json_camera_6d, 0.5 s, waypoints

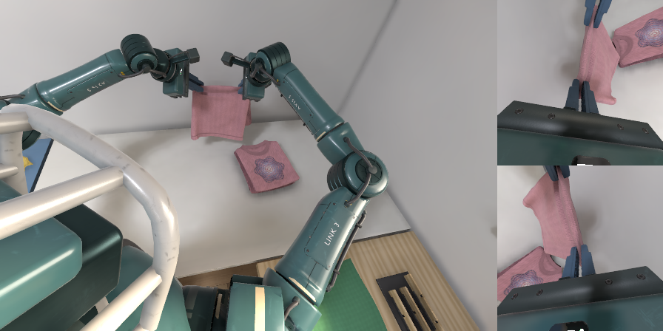R -19 -234 692, -35 -2 94, 4 -100 -1, 7. L -148 -236 678, 41 1 91, -4 100 1, 6. Base. Camera 1444, 10 -61 -78
{"right": {"position": [-0.019, -0.234, 0.692], "rotation": [-0.936, -0.036, -0.349, 0.041, -0.999, -0.007], "gripper": 0.007}, "left": {"position": [-0.148, -0.236, 0.678], "rotation": [0.912, 0.039, -0.408, -0.038, 0.999, 0.009], "gripper": 0.006}, "base": [0.000, 0.000, 0.000]}

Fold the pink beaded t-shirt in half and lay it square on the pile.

{"right": {"position": [0.025, -0.249, 0.713], "rotation": [-0.909, 0.067, -0.411, -0.035, -0.996, -0.084], "gripper": 0.004}, "left": {"position": [-0.104, -0.240, 0.690], "rotation": [0.940, -0.015, -0.342, 0.044, 0.996, 0.079], "gripper": 0.005}, "base": [0.000, 0.000, 0.000]}
